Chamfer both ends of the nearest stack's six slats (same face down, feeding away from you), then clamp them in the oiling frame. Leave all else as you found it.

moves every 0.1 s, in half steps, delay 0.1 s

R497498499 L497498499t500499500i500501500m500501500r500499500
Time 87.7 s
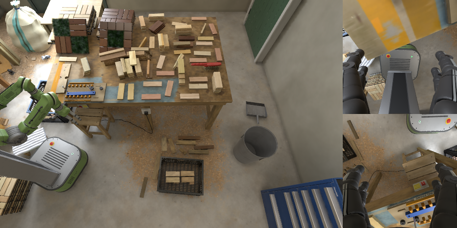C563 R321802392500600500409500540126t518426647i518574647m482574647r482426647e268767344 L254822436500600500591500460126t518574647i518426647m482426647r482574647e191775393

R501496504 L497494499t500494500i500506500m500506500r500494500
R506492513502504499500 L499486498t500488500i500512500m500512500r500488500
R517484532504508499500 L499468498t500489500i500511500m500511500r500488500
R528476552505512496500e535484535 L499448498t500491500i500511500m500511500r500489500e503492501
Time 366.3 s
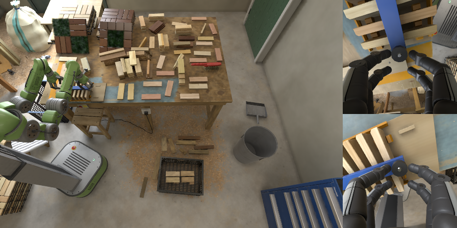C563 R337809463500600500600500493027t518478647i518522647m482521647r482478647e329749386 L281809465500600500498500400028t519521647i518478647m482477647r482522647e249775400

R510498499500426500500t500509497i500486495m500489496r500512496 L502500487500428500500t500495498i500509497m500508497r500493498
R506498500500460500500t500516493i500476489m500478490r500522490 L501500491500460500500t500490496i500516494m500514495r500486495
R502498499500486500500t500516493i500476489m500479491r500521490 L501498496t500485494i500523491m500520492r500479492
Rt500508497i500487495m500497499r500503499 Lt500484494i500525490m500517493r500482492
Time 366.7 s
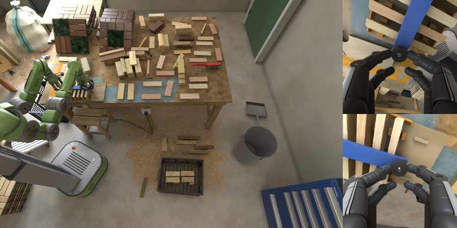C563 R339809463500600500593500537022t518480646i518519646m482507641r482494641e330747386 L281809464500600500541500409024t519519646i518479646m482488643r482512644e249775399

Rt500504498i500493497m500507503r500493503 Lt500484494r500490496
R499498498502504499500t500504499i500494498m500507503r500493503 L499498498500504500500t500490497i500515495m500500501r500501501
R497498497500524500500m500506502r500494502 L498498501500524500500t500495499i500508498m500493503r500507503
R492498496500552500500i500493498m500502501r500498501 L497498505500552500500t500496499i500507498m500492503r500508503
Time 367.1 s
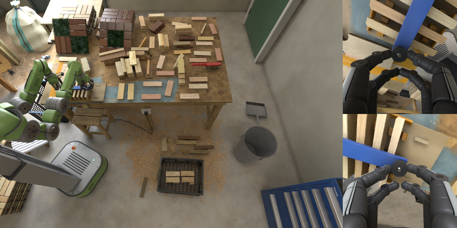C563 R339809463500600500593500536023t518479646i518519646m482511643r482489643e330747386 L281809464500600500541500409023t519518646i518479646m482494641r482506642e249775399

R486498496500586500500t500506498i500492497m500499500r500501500 L497498511500584500500i500507499m500493503r500507503
R482498497502610499500t500508498i500490497m500497500r500503500 L499498515500610500500t500496499
R482498502502622499500t500509497i500487496m500495498r500505498 L502498518502622499500i500507498
R483498506500624500500t500510497i500485495m500494498r500506498 L506498517502624499500i500508498
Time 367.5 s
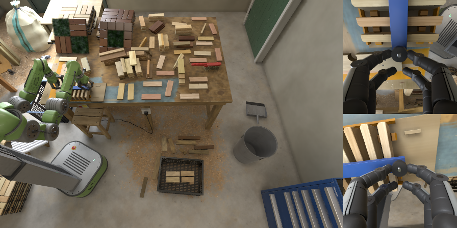C563 R336809463500600500598500482023t518480646i518519646m482512644r482488644e329750386 L281809466500600500487500401025t519519647i518479647m482486645r482514645e249772401

R485498511500626500500t500510497i500484495m500495498r500505498 L511498515502624499500
R488498514500626500500 L514498512500626500500m500501500r500499500
R492498515502626499500 L519498506500626500500r500499499
R495498516502626499500t501508497i500485495m500500501r500499500 L520500504502624499500
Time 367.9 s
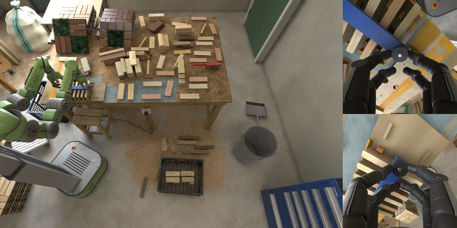C563 R333809465500600499548499412022t518481646i518520647m482507642r482493642e328753388 L283809470500600500415500447024t519519647i518479647m482486645r482514645e250768403

R499498517502626499500t501506498i500488496m500503501r500497501 L521498499502624499500
R503498516501626502500t500505499i500490497m500504502r500496502 L520498496500624500500i500505499m500498500r500502501
R509498516501626502500t500504499i500491498m500505502r500496502 L518500490500624500500t499496499
R513498513500626500500i500492497r500496501 L517500486502624499500
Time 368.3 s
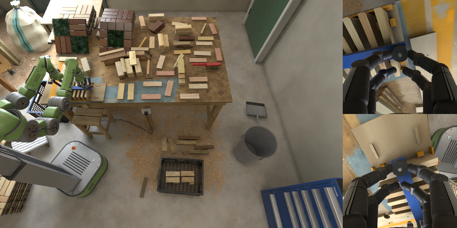C563 R333809469500600500451500413023t519481647i518520647m482510644r482490644e328754393 L287809470500600500410500543024t519520647i518480647m482486645r482514645e252763403

R516498510502626499500t500503499i500493498m500503501r500497501 L513500483502626499500
R517498507502626499500m500503501r500497501 L511500482500626500500i500505498
R518498503500626500500m500502500 L508500479500626500500
R518500498500626500500t500505499i500491498m500500499r500501500 L503498478500624500500
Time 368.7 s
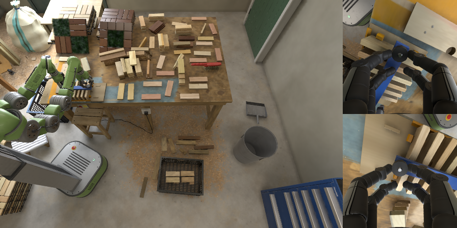C563 R336809471500600500404500472024t519480647i518520647m482513645r482487645e329755394 L290809467501600500466500594024t518520647i518480647m482484645r482515646e252761401

R519498494500626500500t500506498i500491497m500498499r500502499 L497498478502624499500m500501500
R518498490500626500500t500507498i500490497m500497499r500503499 L493498477502624499500t500495498i500506498r500499499e491494484
R517500486500624500500t500507497i500491497e508512493 L489500480500624500500i500507498e492506488
R513500483500626500500e505506496 L486498483500626500500e493512492
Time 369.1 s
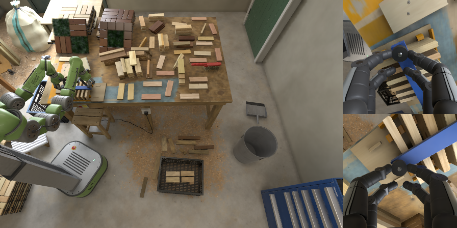C563 R339809471500600500418500558023t519480647i518519647m482513644r482488644e331757395 L290809463501600500551499586024t518520647i518480647m482485645r482515645e250758397

R508498480500626500500t500506498i500492497e503512484 L484498489500626500500t500493498i500508498m500502499r500498500e492504490
R506498479502626499500e501522485 L480498492500626500500i500509497m500504498r500497499e491502492
R501498479500626500500t500509497i500489497m500498499r500502499e500524487 L480498496500624500500t500493498i500510497
R497498478500622500500t500507498i500492497e501510496 L481498500502620499500t500495499i500507498m500502500e495504497
